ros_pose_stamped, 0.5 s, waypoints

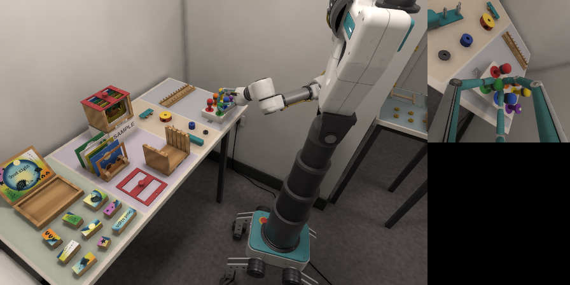R 417 -314 894, 66 -39 -64, -16 -91 38, 22, tips 0 -17 197, 12 8 198, -15 15 198. Base. Camera 216 709 1595, 16 -72 -68, -97 -25 4
pose: {position: {x: 0.4171, y: -0.3138, z: 0.8942}, orientation: {x: 0.906, y: -0.003, z: 0.366, w: 0.211}}
gripper: {position: 0.0223}
thumb: {thumb_x: 0.0000, thumb_y: -0.0167, thumb_z: 0.1966}
index: {index_x: 0.0123, index_y: 0.0085, index_z: 0.1982}
middle: {middle_x: -0.0150, middle_y: 0.0147, middle_z: 0.1983}
base: {forward: 0.0000, left: 0.0000, turn_left: 0.000}

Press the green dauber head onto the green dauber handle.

pose: {position: {x: 0.4154, y: -0.3157, z: 0.8945}, orientation: {x: 0.912, y: -0.002, z: 0.354, w: 0.209}}
gripper: {position: 0.0283}
thumb: {thumb_x: 0.0000, thumb_y: -0.0203, thumb_z: 0.1969}
index: {index_x: 0.0147, index_y: 0.0095, index_z: 0.1983}
middle: {middle_x: -0.0182, middle_y: 0.0165, middle_z: 0.1987}
